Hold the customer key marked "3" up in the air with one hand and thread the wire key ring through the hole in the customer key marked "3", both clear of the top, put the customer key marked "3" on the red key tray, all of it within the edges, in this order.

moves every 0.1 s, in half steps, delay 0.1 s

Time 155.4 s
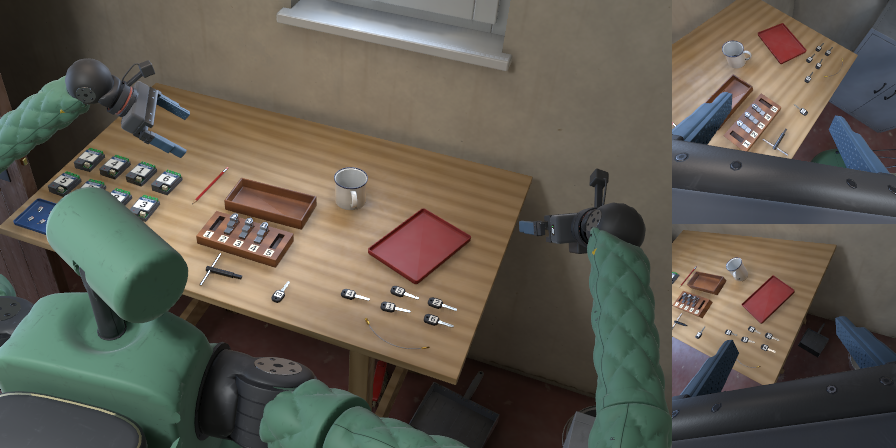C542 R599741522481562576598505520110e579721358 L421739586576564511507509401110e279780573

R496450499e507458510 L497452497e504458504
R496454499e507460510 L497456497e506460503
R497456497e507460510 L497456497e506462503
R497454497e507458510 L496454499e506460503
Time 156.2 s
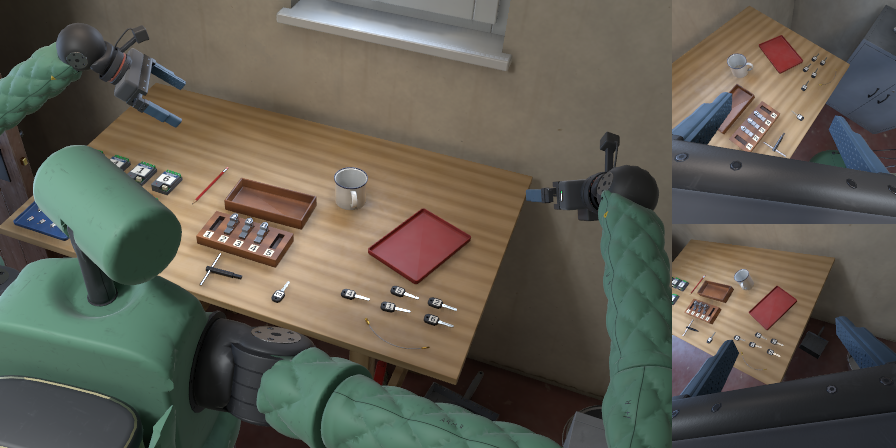C542 R599724522481562576598505520110e579704358 L421721586576564511507509401110e279763573

R497456497e507458510 L496458499e504462501
R497464497e507460510 L497466497e501466499
R496470499e507466510 L497472497e501472499
R496480499e507480510 L496480499e504484501
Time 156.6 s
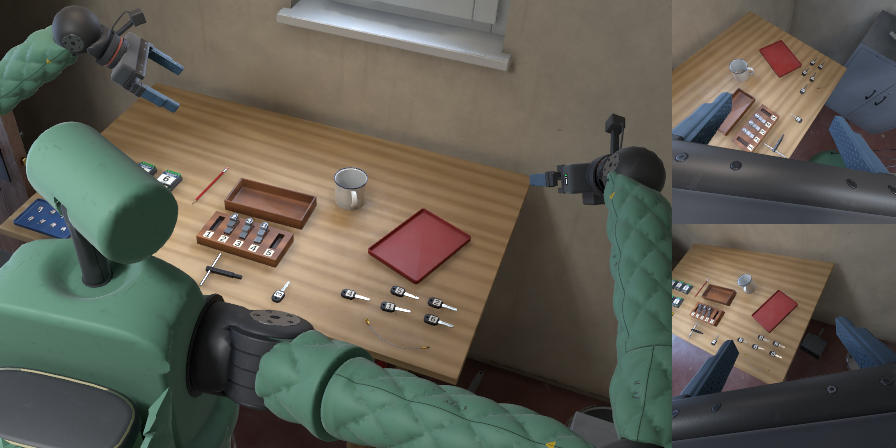C542 R599715522481562576598505520110e579693358 L421713586576564511507509401110e278753572

R497488497e507494510 L497488500e504494504
hold
L497496497
hold
hold
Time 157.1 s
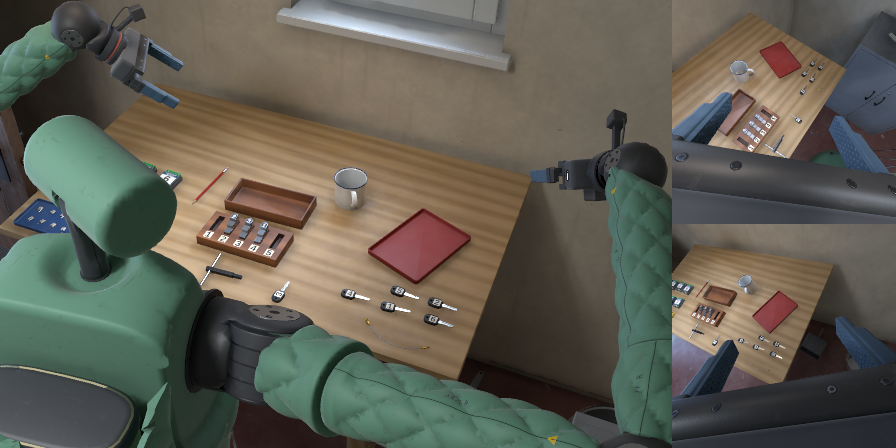C542 R599714522481562576598505520110e579692358 L421712586576564511507509401110e278751572

R493496499
R480504504500492497500 L500500497501504501500
R465516511500484494494 L503504494503508503494
R447532519500474492500 L507508493503512506500
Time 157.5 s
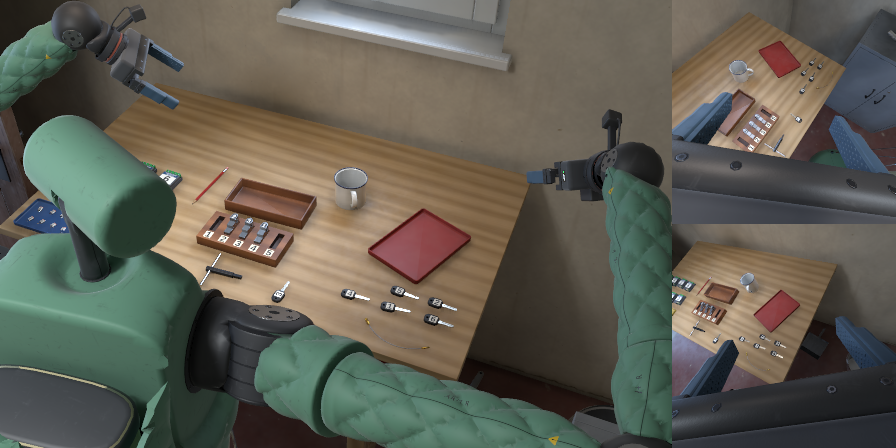C542 R595716523478563575597503525110e581694359 L421712585575565509504510401110e279752573

R433542522500468489490 L510510493502514507491
R426546524501464487500 L511512491503516508500
R423546524499462486497 L508512491504516507496
R423544521498462487500 L507512490504516507500
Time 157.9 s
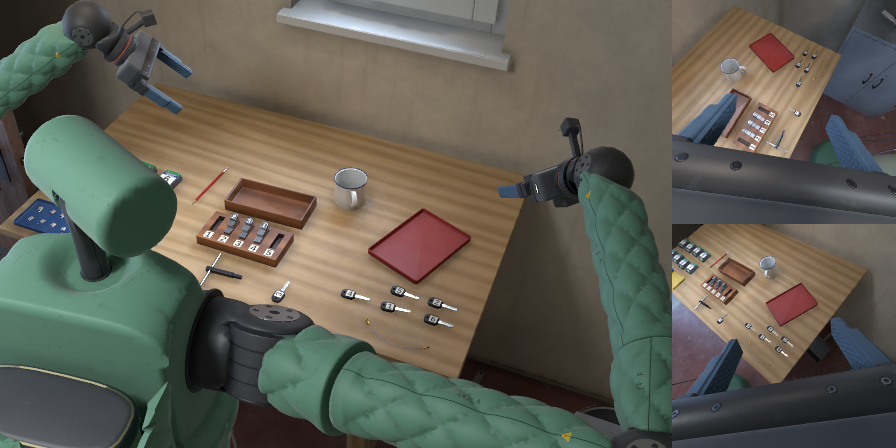C542 R581727529466566567587495550097e587701366 L424715584572569503492512401097e283752576

R426542521500464489496 L507512490504516507496
R426544521500464489500 L510512490504516507500
R424546522501464487496 L510512490503516508496
R427546522499464486500 L510510490503516508500
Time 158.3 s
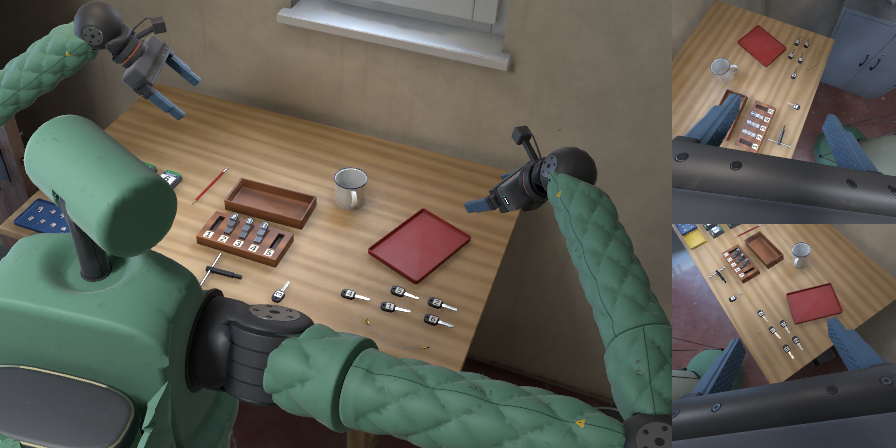C542 R565737534455569556569487571089e594707376 L427719582568573496479514403089e288753578

R426546521498464487496 L508510491504518507496
R429546521500466489500 L507512493504516507500
R426546521500464489496 L507512490504516507496
R426544521500464489500 L508510488504516507500
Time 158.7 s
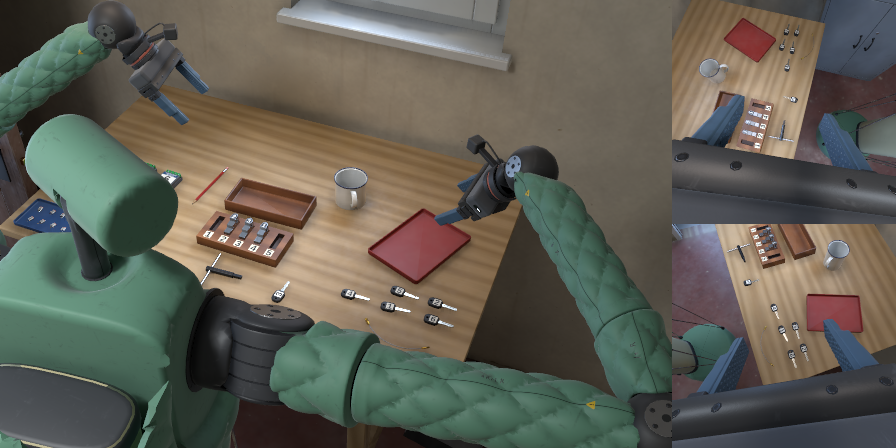C542 R549748539448574542546482587081e602717391 L429722581563577490466515407081e293753581

R429546521498464487496 L508510491503516508497
R431546521499464486500 L508512491503516508500
R430546522501464487497 L508512491504516507496
R429546521500464489500 L508512491504516507500
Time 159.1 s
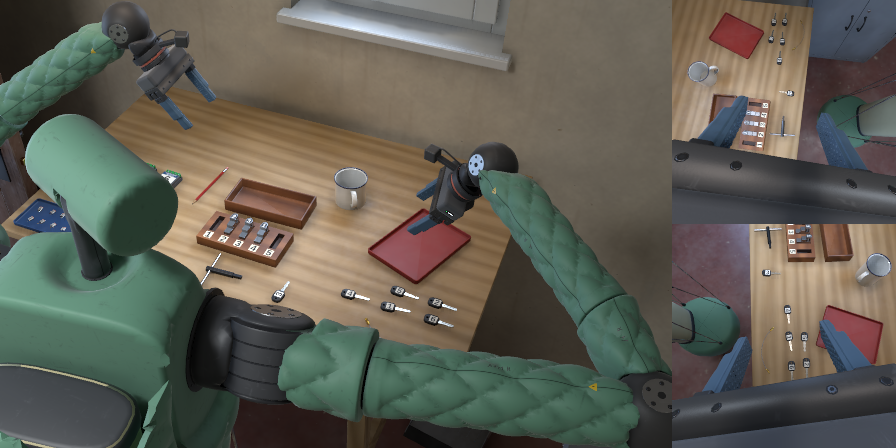C542 R535759544446579528519479596074e607731411 L432725580556581485454515412074e298753584

R429546521498464487496 L508512491504516507496
R430544519499464486500e504576616 L510512490504516507500
R431544521501464487496e497568615 L507510490503516508496
R431544521500464489500e491568615 L507510490503516508500
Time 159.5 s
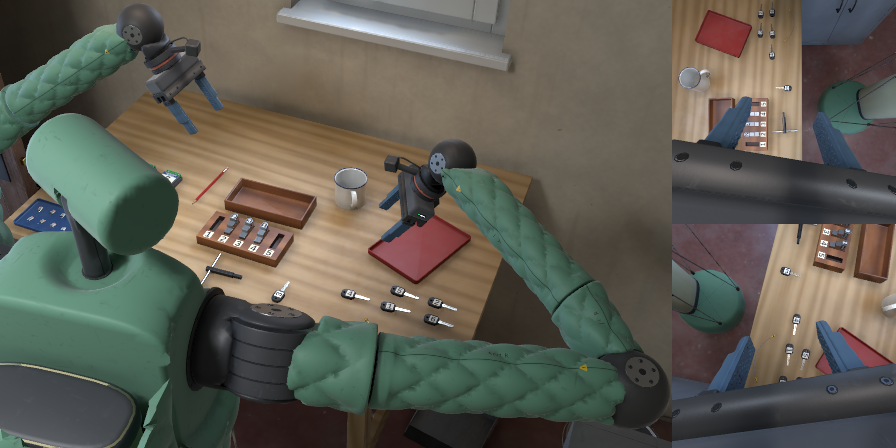C542 R520770549448585512489479597066e608746433 L435728578549585480443514419066e304753586

R431546521500464489496 L508510491504516507496
R433546522501464487500 L510510493504516507500
R431548521499464486496 L507512493504516507497
R433546522499466486500 L508512491504516507500
